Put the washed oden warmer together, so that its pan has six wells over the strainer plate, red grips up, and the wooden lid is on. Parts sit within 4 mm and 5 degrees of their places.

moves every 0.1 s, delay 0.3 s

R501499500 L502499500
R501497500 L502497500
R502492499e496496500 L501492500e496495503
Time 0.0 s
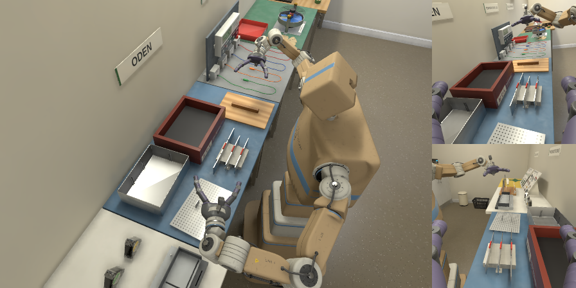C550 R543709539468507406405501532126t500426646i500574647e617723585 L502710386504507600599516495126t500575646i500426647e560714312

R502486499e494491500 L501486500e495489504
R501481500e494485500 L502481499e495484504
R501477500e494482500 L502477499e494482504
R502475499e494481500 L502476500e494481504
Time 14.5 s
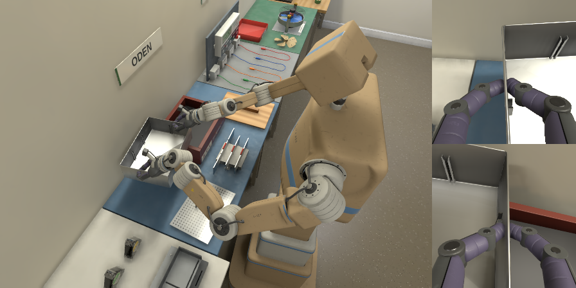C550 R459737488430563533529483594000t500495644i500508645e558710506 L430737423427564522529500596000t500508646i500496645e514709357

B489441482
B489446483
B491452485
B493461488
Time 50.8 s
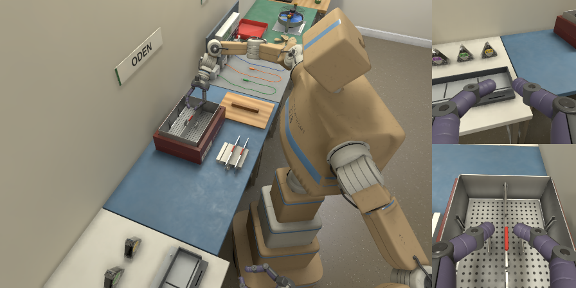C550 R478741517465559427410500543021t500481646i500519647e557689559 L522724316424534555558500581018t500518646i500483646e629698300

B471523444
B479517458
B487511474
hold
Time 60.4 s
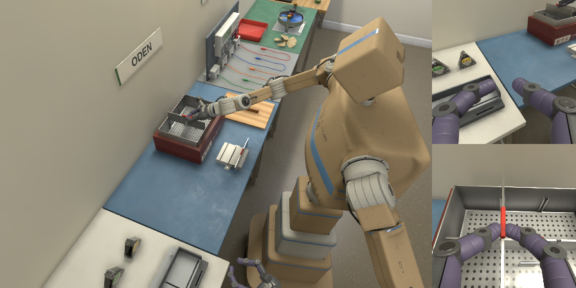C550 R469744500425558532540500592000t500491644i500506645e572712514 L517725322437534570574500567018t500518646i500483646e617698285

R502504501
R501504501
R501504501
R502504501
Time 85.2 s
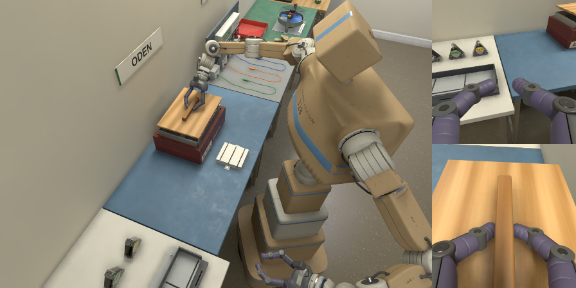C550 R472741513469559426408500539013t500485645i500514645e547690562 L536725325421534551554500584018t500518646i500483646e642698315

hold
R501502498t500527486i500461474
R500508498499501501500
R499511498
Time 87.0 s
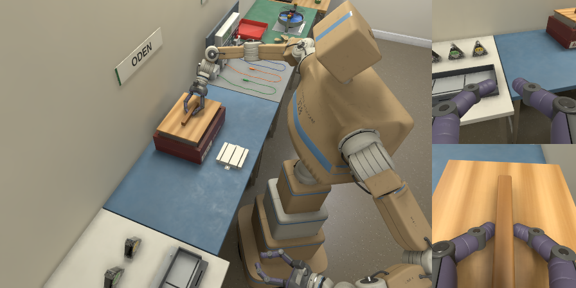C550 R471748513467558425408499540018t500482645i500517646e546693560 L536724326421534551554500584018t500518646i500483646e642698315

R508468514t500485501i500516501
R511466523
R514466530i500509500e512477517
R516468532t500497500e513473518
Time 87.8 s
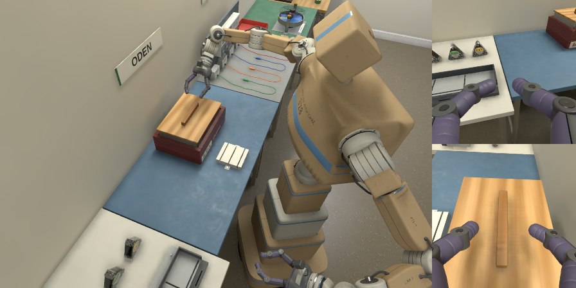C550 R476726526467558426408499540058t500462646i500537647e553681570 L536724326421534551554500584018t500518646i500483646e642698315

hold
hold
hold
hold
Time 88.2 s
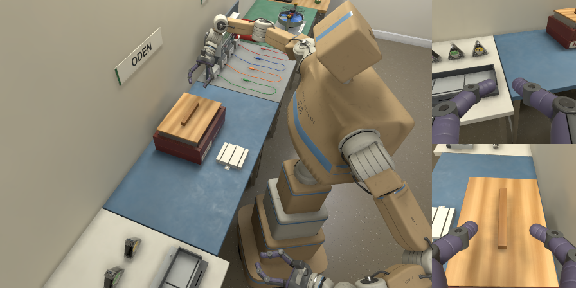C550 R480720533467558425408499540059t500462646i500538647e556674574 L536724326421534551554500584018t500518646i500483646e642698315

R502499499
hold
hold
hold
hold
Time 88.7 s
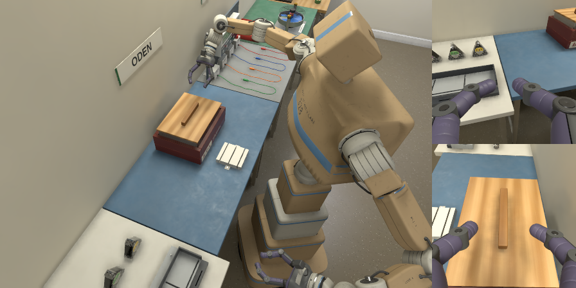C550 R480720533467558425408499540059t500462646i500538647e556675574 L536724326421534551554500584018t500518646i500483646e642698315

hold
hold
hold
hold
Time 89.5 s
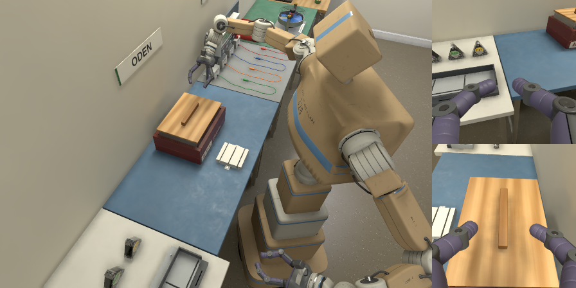C550 R480720533468558425408499540059t500462646i500538647e556675574 L536724326421534551554500584018t500518646i500483646e642698315

done
